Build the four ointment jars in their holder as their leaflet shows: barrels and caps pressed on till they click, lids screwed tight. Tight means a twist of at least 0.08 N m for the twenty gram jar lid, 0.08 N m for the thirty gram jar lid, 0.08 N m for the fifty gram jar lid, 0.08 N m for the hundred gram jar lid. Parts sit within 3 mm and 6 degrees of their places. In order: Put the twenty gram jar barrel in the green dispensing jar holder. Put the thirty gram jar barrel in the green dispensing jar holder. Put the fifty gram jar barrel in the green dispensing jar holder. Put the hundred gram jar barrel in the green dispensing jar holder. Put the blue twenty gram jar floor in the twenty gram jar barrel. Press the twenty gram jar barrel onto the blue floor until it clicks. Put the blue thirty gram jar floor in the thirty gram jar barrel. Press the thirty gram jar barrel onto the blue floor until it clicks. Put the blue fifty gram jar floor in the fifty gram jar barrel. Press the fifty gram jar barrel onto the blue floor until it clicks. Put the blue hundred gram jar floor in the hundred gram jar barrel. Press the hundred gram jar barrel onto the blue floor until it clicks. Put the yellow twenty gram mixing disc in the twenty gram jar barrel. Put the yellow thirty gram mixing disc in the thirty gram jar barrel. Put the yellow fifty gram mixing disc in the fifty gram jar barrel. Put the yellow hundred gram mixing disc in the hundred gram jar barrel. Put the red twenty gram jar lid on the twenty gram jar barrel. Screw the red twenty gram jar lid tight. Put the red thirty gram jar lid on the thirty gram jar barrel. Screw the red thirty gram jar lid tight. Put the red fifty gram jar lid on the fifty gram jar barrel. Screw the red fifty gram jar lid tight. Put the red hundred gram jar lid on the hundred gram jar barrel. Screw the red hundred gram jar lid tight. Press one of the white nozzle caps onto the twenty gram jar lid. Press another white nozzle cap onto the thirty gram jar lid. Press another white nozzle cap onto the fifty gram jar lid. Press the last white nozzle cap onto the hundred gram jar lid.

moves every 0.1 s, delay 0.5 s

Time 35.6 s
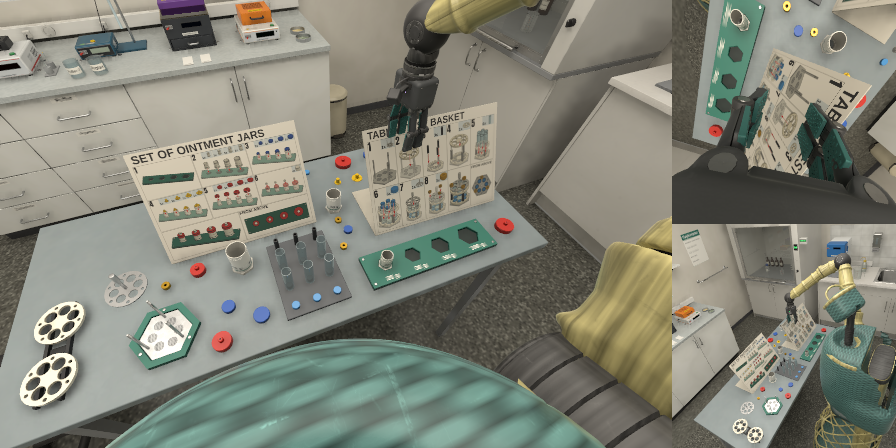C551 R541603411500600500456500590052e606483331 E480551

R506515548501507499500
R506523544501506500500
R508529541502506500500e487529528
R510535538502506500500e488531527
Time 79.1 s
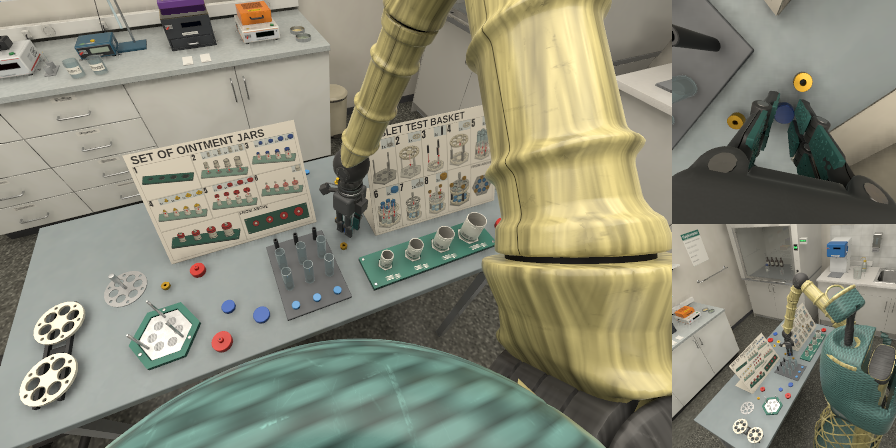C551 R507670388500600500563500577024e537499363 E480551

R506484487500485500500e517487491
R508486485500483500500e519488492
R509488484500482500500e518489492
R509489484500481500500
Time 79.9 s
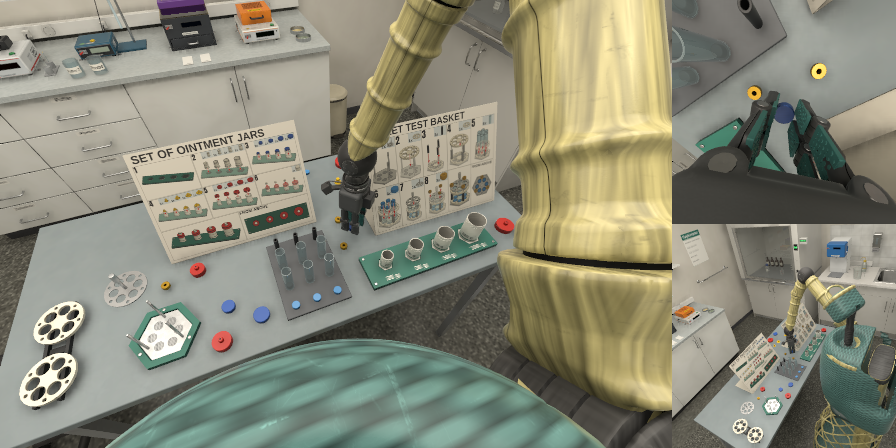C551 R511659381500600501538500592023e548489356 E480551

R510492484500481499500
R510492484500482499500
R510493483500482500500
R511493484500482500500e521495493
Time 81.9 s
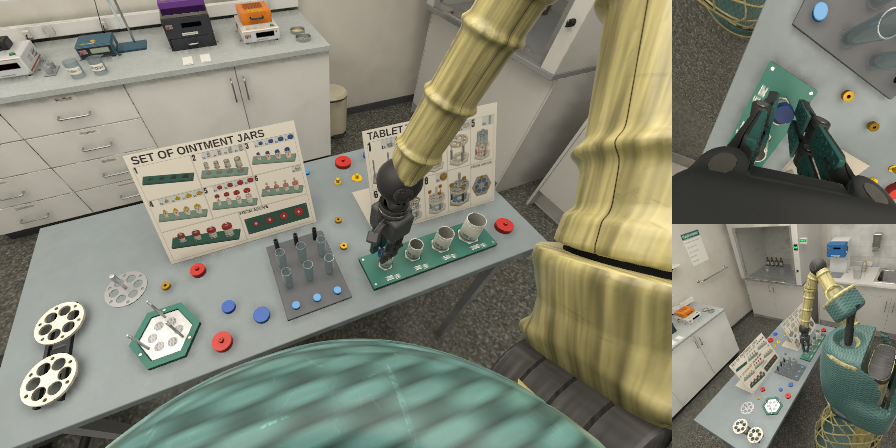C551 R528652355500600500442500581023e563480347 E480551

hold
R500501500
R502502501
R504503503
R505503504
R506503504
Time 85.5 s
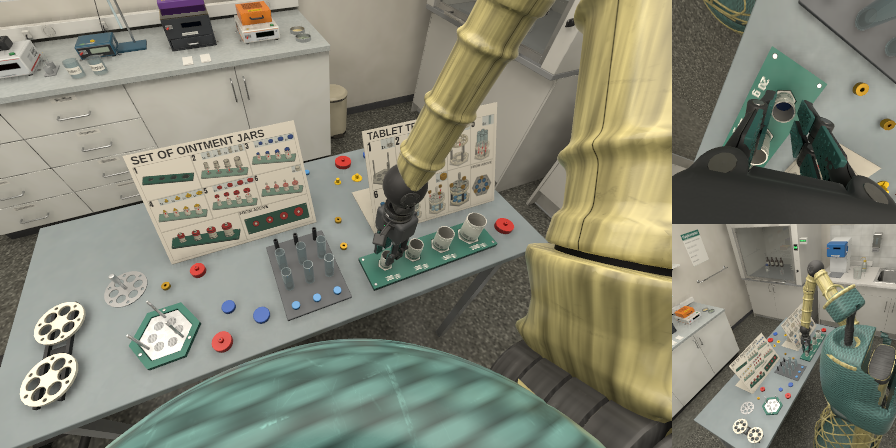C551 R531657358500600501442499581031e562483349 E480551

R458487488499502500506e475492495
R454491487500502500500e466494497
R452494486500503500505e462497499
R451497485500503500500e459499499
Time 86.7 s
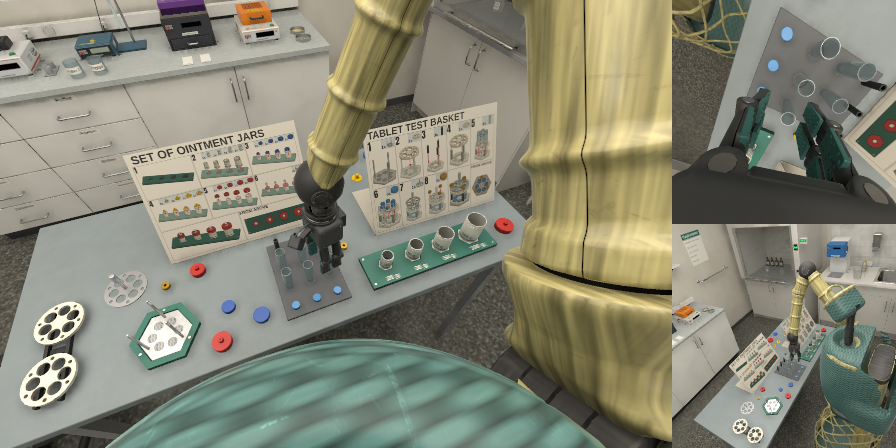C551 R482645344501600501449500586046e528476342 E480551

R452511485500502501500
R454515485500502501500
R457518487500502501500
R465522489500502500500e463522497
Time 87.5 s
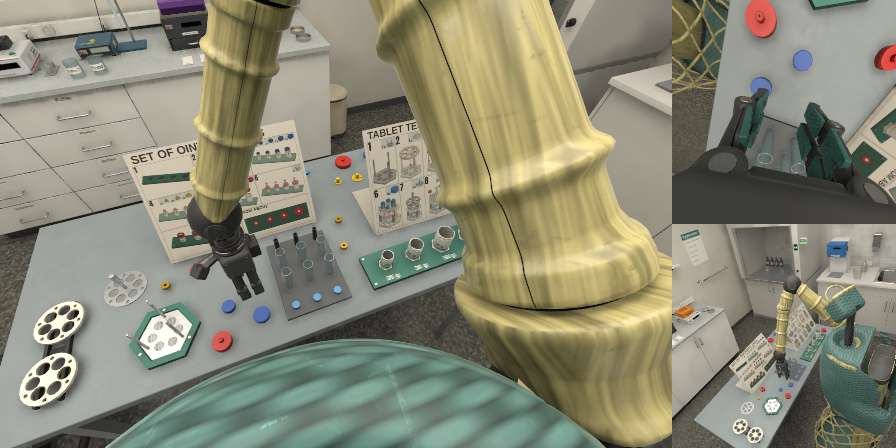C551 R440653331500600500456500590049e492487337 E480551

R498506500
R500503500
hold
hold
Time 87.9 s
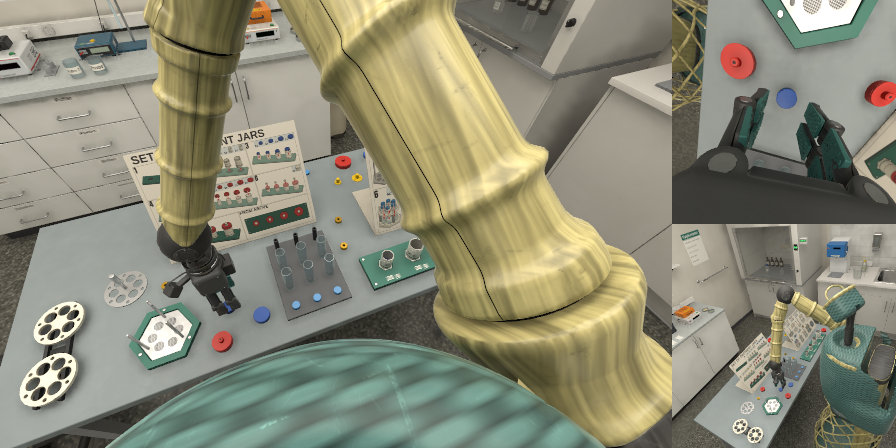C551 R431663328501600500458500591049e480496336 E480551

hold
hold
R501500500
hold
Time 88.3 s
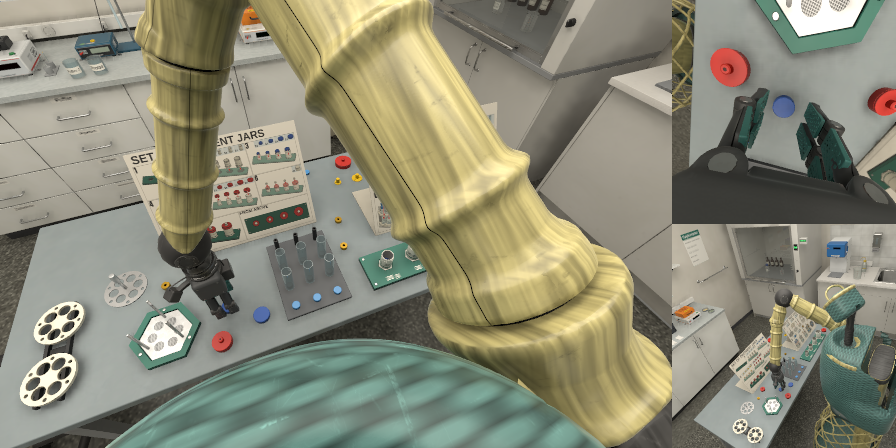C551 R431665328500600500458500591049e478497336 E480551

hold
R500500500
hold
hold
R500503500
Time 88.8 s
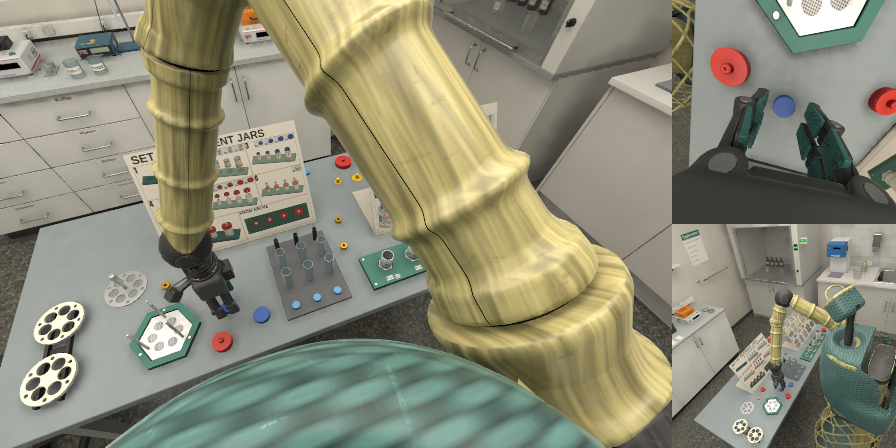C551 R431665328500600500458500591049e478497336 E480551

R500506500
R500510500e495508502
R500512500e495510505
R500510500e497509506
R499506500e499507505
R500503500e500504503
hold
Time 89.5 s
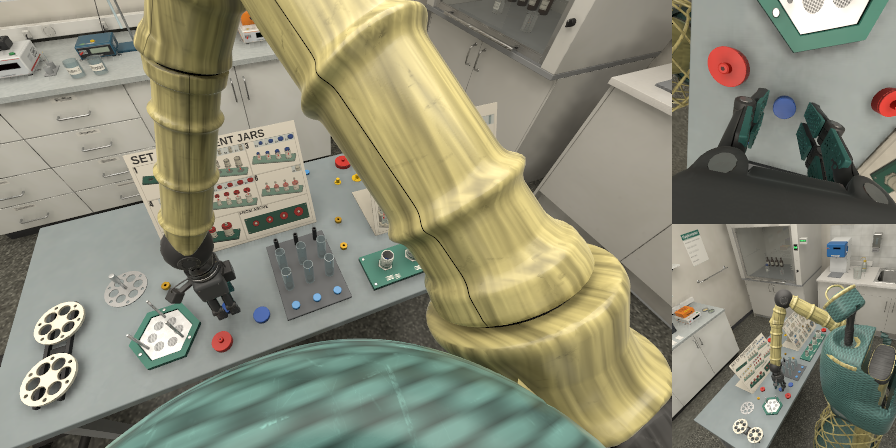C551 R431668328500600500458500591049e477499337 E480551

R500500500
R500500500500500500460
R500500500500501500460
R500500500500501500460
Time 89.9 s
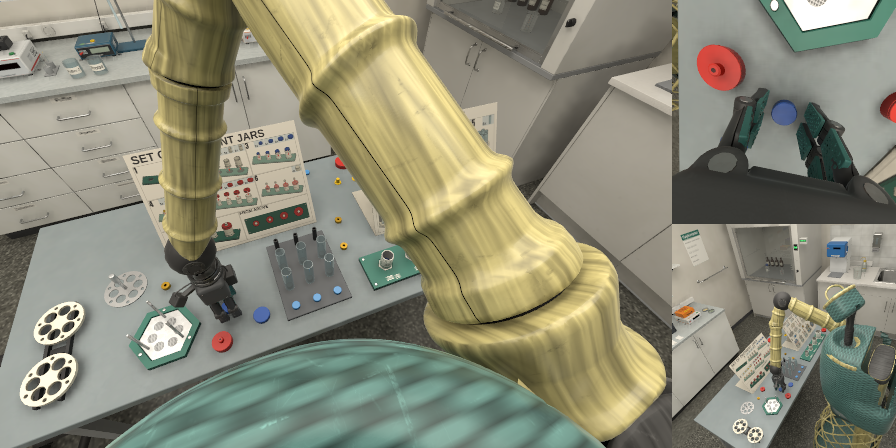C551 R431671328500600500458500591049e476502339 E480551

R500500500500500500467
hold
hold
hold
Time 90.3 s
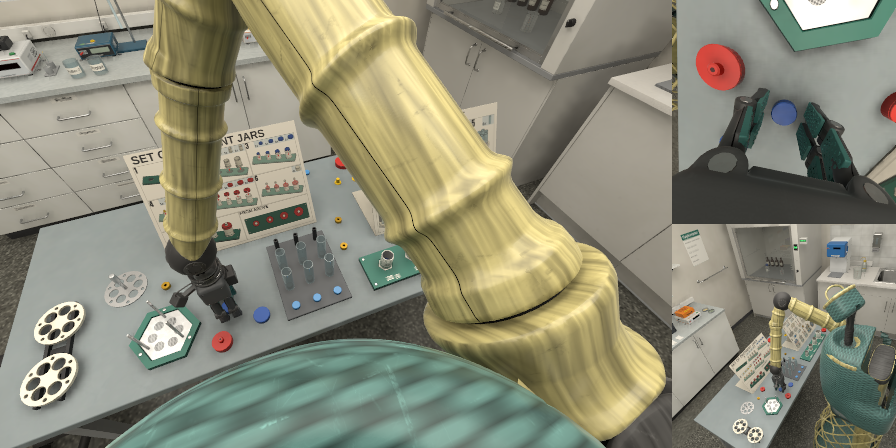C551 R431671328500600500458500591033e476502339 E480551

hold
R500497500
R500494500
R503487500
R507481502500501500500
R514475504500502500500
R521471505500503500500
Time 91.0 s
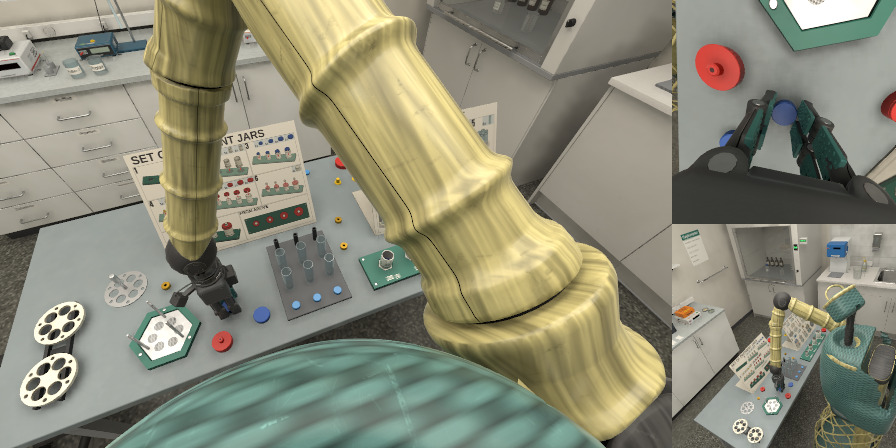C551 R431670328500600500458500591030e476502339 E480551

R529469508500504500500e541475506
R535471511499504500500e546476507
R540474513499504499500e547477505
R543477513500505499500e547480504
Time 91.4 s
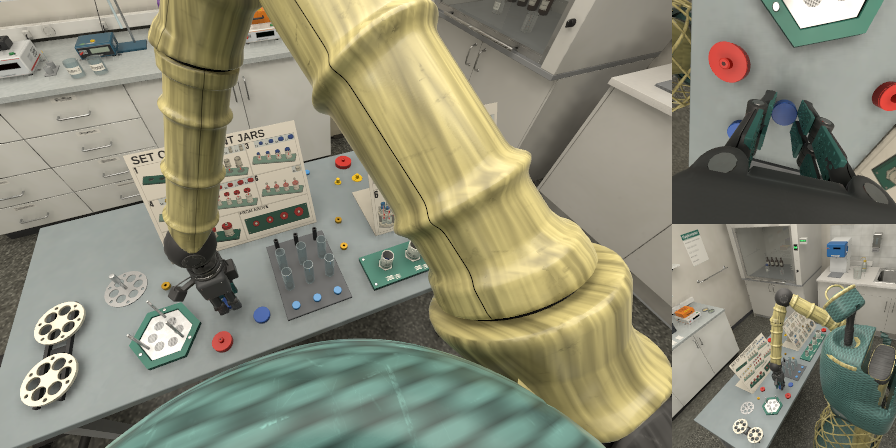C551 R434663329500600500460500592030e483495339 E480551

R545481514500505499500e545482503
R546485514500505499500e544484502
R548489515500506499500
R549491516500506499500
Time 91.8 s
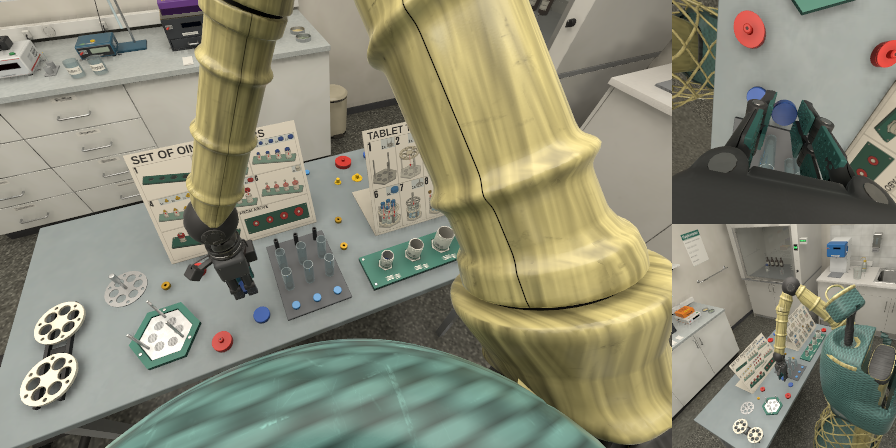C551 R449650334499600500465500594030e502484340 E480551

R548492517500506499500
R548494516500506499500
R549496516500505499500e544495501
R549497517500505499500e545497501
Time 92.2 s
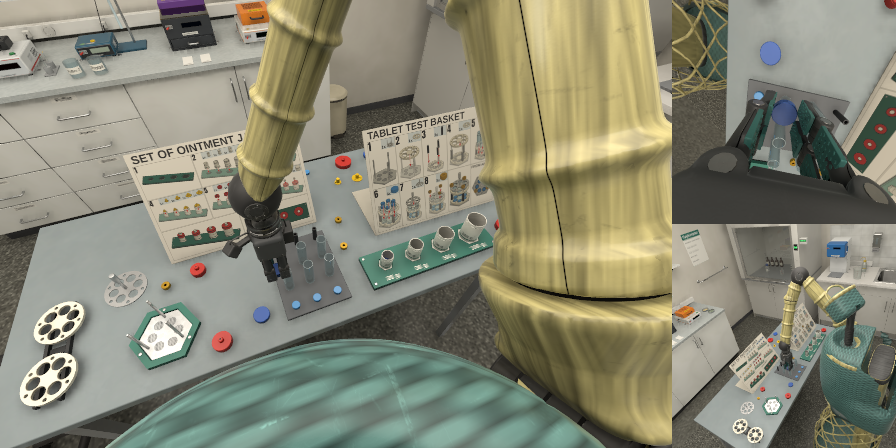C551 R470643340499600500473500596030e522476340 E480551

R549498517500506499500e544498498
R549499517500506499500e544499497
R548499517501505499500e544500496
R548500517501505499500e543501495
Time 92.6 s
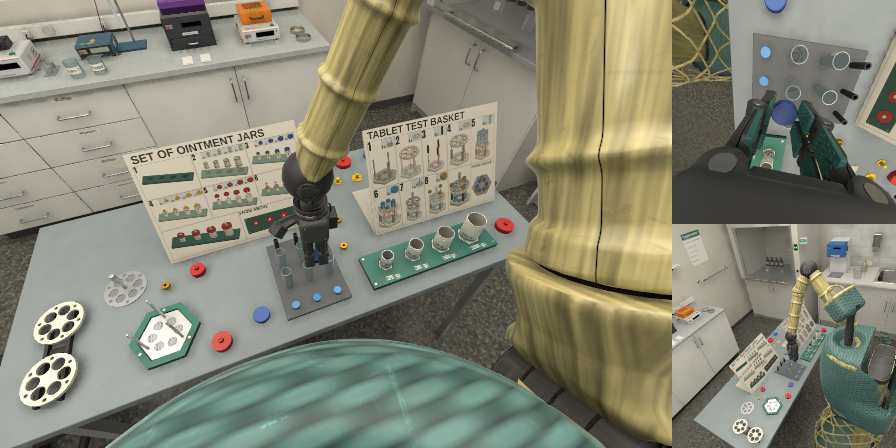C551 R494640348499600500482500598030e542473340 E480551

R549503517500505499500
R548505517500505499500
R545508516500505499500
R540511515501504499500e525508499
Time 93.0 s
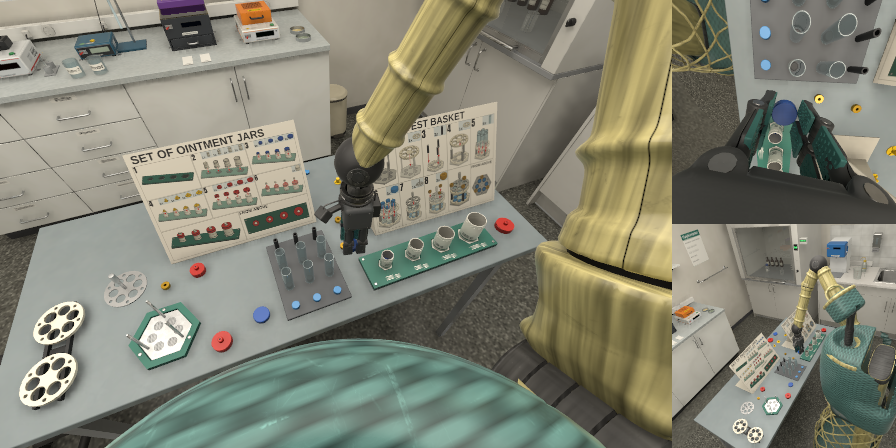C551 R513639354499600500490500599030e563473339 E480551

R533514513501503499500
R526515510501503499500
R517514507
R509512503500501499500
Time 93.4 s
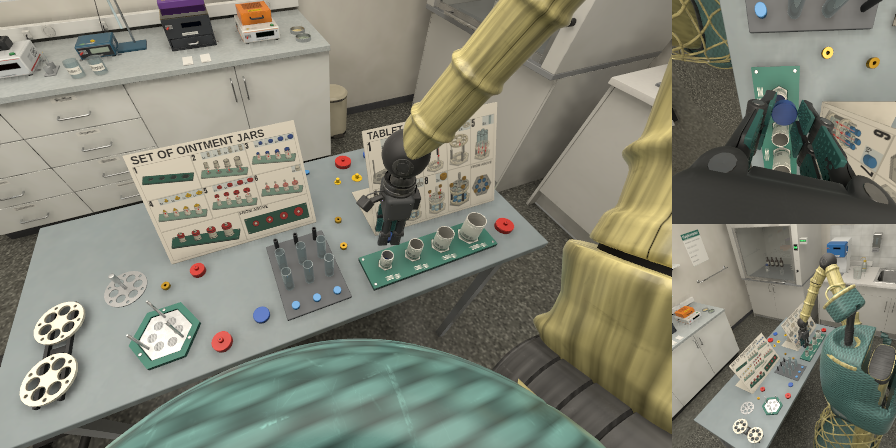C551 R536642362499600499498501600030e582476337 E480551

R504508501
R501505501
hold
R499501500
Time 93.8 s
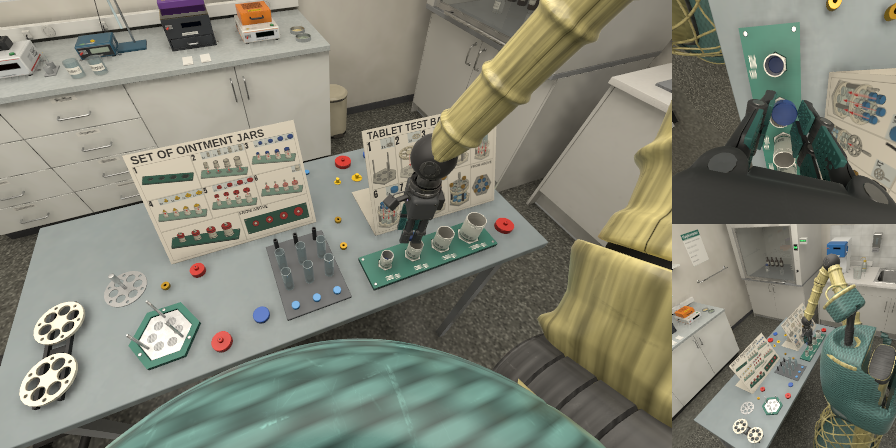C551 R546648366499600500502500600030e587480339 E480551

R499501500
R500501500
hold
hold
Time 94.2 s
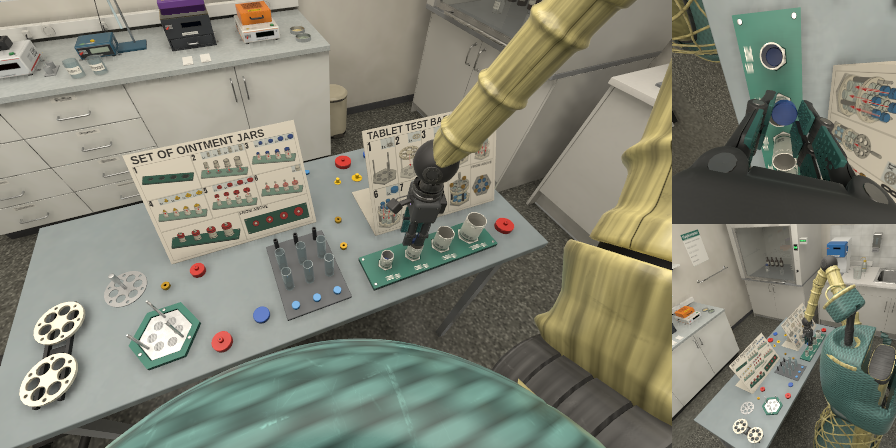C551 R547650366500600500502500600030e585481342 E480551

hold
hold
R499500499
hold
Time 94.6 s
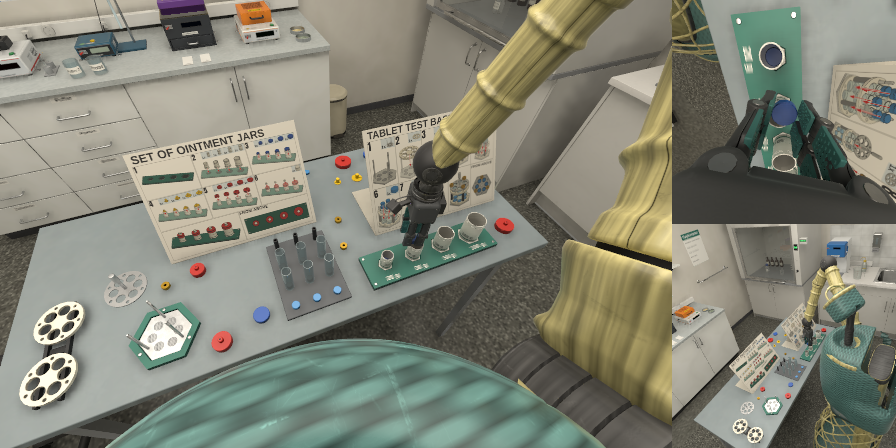C551 R547651366500600500502500600030e585482342 E480551

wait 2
R501501499
R502502499
R505503499
R507503499
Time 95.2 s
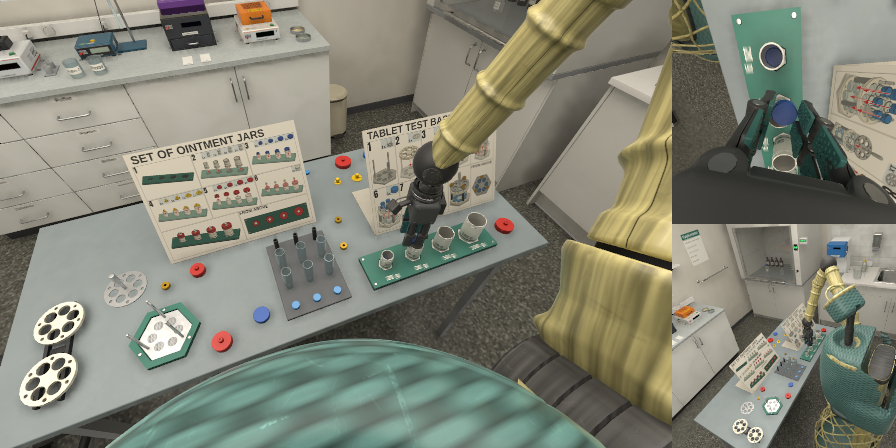C551 R547651366500600500502500600030e585481342 E480551

R508503499
R507503499
R505504499
R504504499e500502503
R502503500e499502503
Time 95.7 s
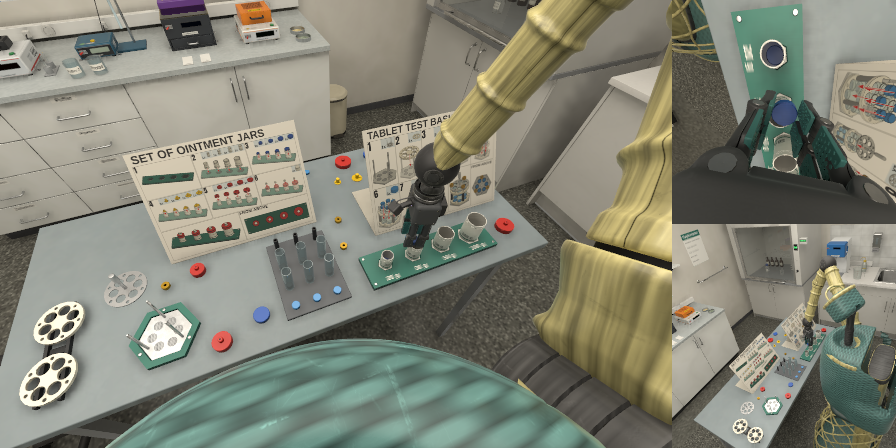C551 R548652365500600500502500600030e585482342 E480551

R500503500e496502503
R500506500e492503505
R500507500e490504507
R499505499e494502505
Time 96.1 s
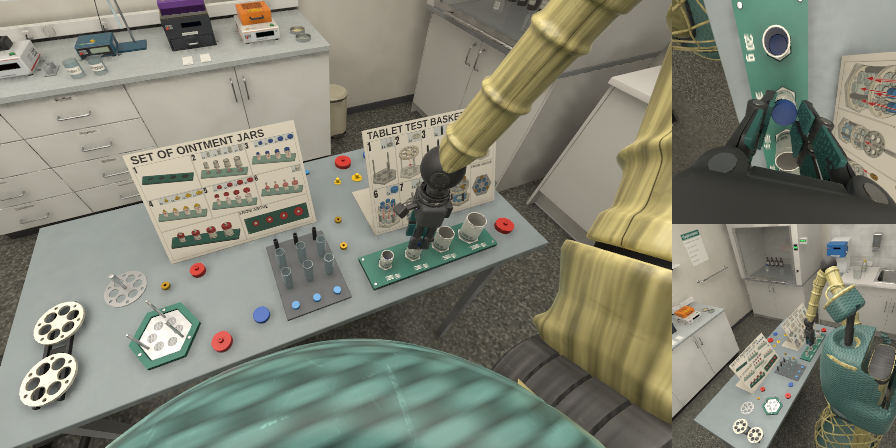C551 R551654365500600500502500600030e585483343 E480551

hold
hold
hold
R500501500500500500510
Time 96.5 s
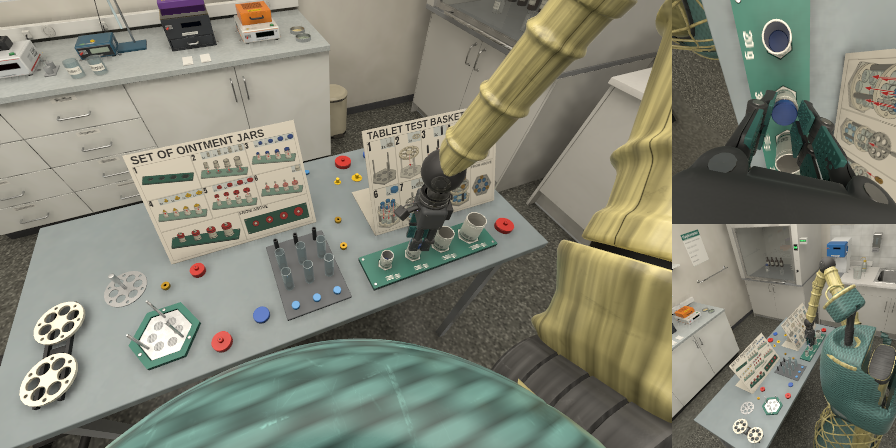C551 R552656365500600500502500600030e582484346 E480551

R500501500500500500506
hold
hold
R499499500
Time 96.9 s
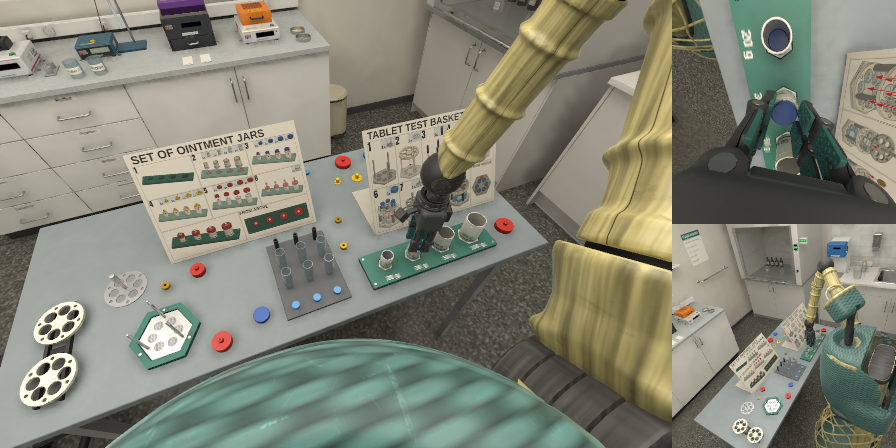C551 R552657365500600500502500600030e582484346 E480551

R499496499
R500495499
R500497500
hold
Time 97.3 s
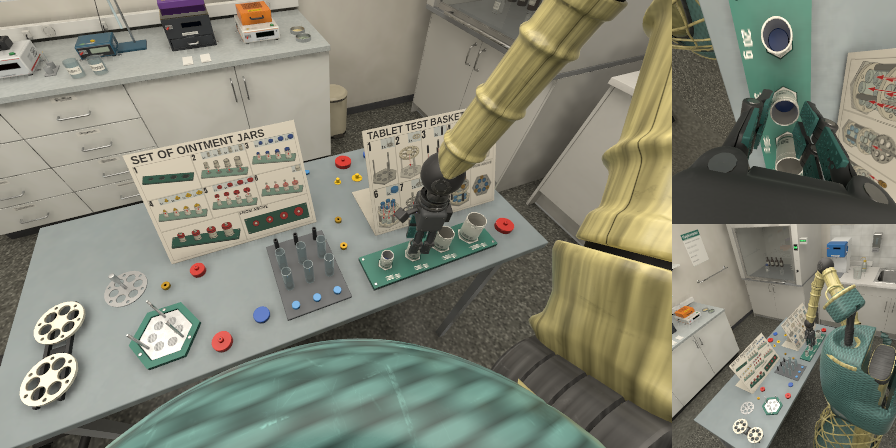C551 R552657365500600500502500600037e582484346 E480551

hold
hold
R499498499
R498495499
